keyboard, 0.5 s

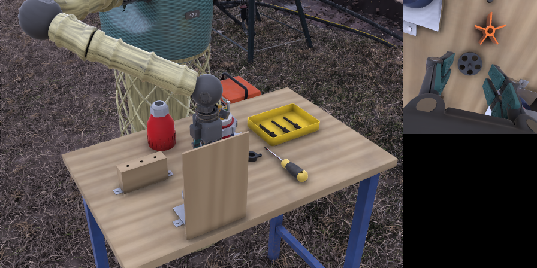R 2 858 1182, 0 100 1, 49 0 -87, 65. Base. Camera 913, -1 54 84, 100 2 0

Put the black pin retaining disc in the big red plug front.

> f35
